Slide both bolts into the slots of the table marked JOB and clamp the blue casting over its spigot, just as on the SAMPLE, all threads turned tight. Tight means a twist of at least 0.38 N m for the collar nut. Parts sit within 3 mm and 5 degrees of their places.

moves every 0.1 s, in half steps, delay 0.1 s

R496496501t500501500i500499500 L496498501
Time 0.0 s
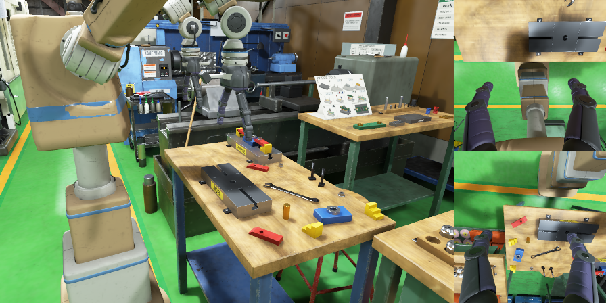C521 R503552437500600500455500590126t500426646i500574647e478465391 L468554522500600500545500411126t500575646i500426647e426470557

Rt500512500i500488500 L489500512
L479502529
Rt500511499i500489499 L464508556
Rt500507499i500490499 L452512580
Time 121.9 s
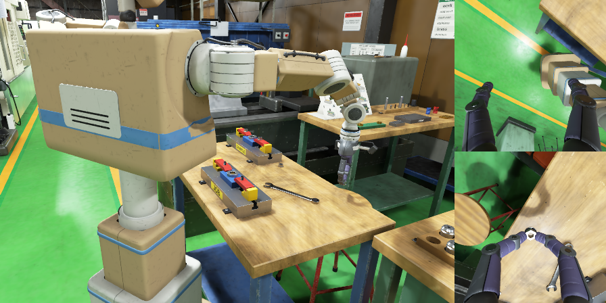C521 R598611494501600501450501414011t500487645i500514646e562521456 L393574567500600500586500450126t500575646i500426647e345495546

R425432484498400501500e526440447
R405464481499398502500e518460455
R399484483499400502500e510472470
R395496482499396502500e503478482
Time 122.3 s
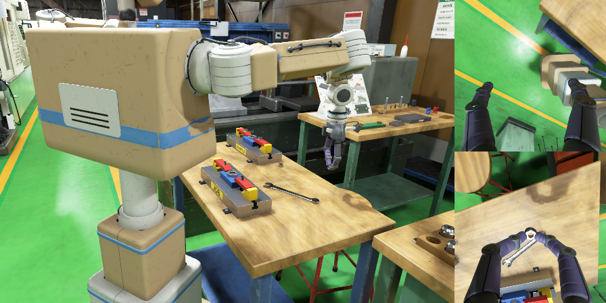C521 R583599491501600500517500401011t500487645i500514646e568509444 L393574567500600500586500450126t500575646i500426647e345494546

R399498483499398502500
R399498483499396502500
R404498484499400502500
R401498482498398501500
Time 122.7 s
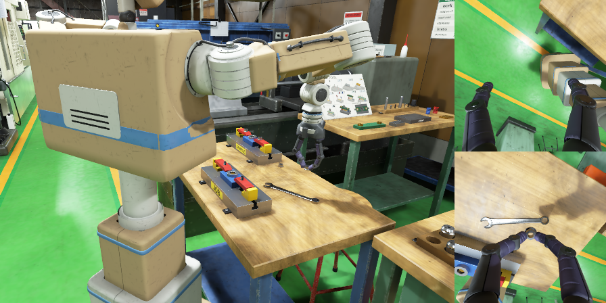C521 R563599489501600500578500438011t500487645i500514646e569505441 L392574567500600500586500450126t500575646i500426647e345495546

R399498483500398500500
R399498483499400502500
R395496482499400502500
R391496483499400502500e468484555
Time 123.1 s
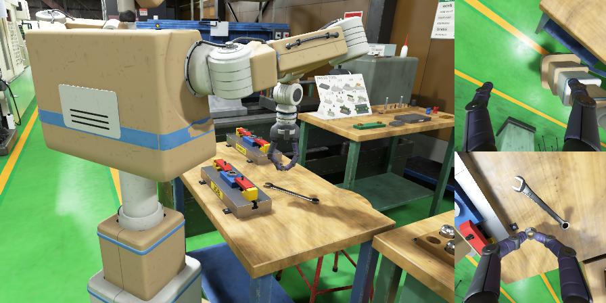C521 R542599486501600500600499505011t500487645i500514646e567502445 L392574567500600500586500450126t500575646i500426647e345495546

R389496482499404502500
R386498480499410502500
R399502481501426502500
R425508486500450500500
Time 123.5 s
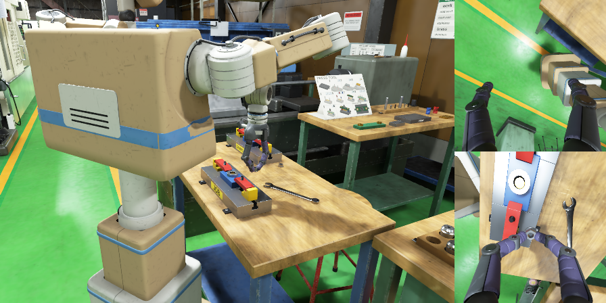C521 R519598483500600500575500566011t500487645i500514646e559500457 L392574567500600500586500450126t500575646i500426647e345494547

R456510492500474500500
R482506495501490502500
hold
hold
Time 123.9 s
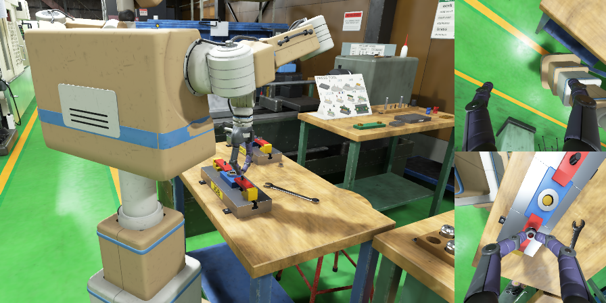C521 R511600482500600500562499578011t500487645i500514646e553501466 L392574567500600500586500450126t500575646i500426647e345494547

hold
hold
hold
R504498499
